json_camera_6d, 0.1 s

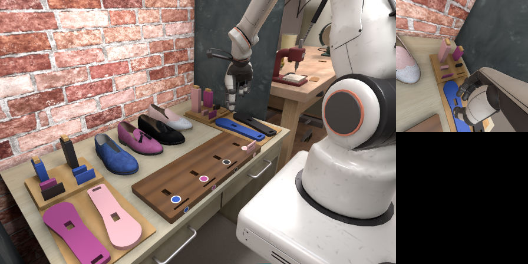R 140 -109 987, -1 96 28, 9 -28 96, 28, tips 22 42 177, 34 91 179, 9 91 178, -14 57 94, -30 55 85. Base. Camera 495, 0 -88 -48
{"arm": {"position": [0.140, -0.109, 0.987], "rotation": [-0.996, -0.035, 0.085, 0.092, -0.275, 0.957], "gripper": 0.028, "thumb": [0.022, 0.042, 0.177], "index": [0.034, 0.091, 0.179], "middle": [0.009, 0.091, 0.178], "ring": [-0.014, 0.057, 0.094], "little": [-0.030, 0.055, 0.085]}, "base": [0.000, 0.000, 0.000]}

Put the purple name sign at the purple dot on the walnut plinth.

{"arm": {"position": [0.131, -0.115, 1.004], "rotation": [-0.993, 0.054, -0.105, -0.116, -0.295, 0.948], "gripper": 0.029, "thumb": [0.022, 0.042, 0.177], "index": [0.034, 0.092, 0.179], "middle": [0.009, 0.091, 0.178], "ring": [-0.014, 0.058, 0.094], "little": [-0.030, 0.055, 0.085]}, "base": [0.000, 0.000, 0.000]}
